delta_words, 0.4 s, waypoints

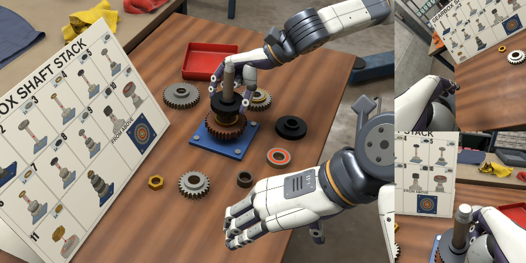R 67 593 729, -32 87 -38, -76 0 65, 44, tips 12 6 124, 14 85 125, 6 45 63, -10 42 56, -22 42 51. L 111 507 336, 0 100 0, 99 0 -16, 96, tips 15 12 123, 21 -106 124, 4 -106 125, -13 -107 122, -28 -104 102. Base. Camera 1435, 0 69 73, 100 0 0

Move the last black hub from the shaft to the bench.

R right 2 up 70 away 2 tipaway 0 close 15t506540492i504461491m500500500r500500500l500500500 L right 1 up 1 near 1 tipaway 0 B500500500
